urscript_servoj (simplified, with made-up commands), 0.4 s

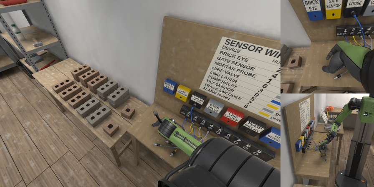R joints -20 33 115 -71 121, 403 -357 989, 54 24 -81, 4 -96 -26, 15, tips 15 26 124, 15 68 125, 7 44 74, -10 40 66. Torso joints 918. Base. Head -34 46. Camera 116 -46 1674, 58 -39 -72, -56 -83 0
servoj([-0.3432, 0.5696, 2.0123, -1.2393, 2.1097])
rq_move(214)
set_thumb([0.015, 0.026, 0.124])
set_index([0.015, 0.068, 0.125])
set_middle([0.007, 0.044, 0.074])
set_ring([-0.010, 0.040, 0.066])
set_torso([0.918])
set_base([0.000, 0.000, 0.0000])
set_head([-0.5989, 0.8001])

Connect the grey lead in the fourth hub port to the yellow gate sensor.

servoj([-0.4807, 0.5903, 1.8927, -0.8734, 1.9040])
rq_move(216)
set_thumb([0.015, 0.026, 0.125])
set_index([0.015, 0.069, 0.126])
set_ring([-0.010, 0.040, 0.065])
set_base([0.000, 0.000, 0.0004])
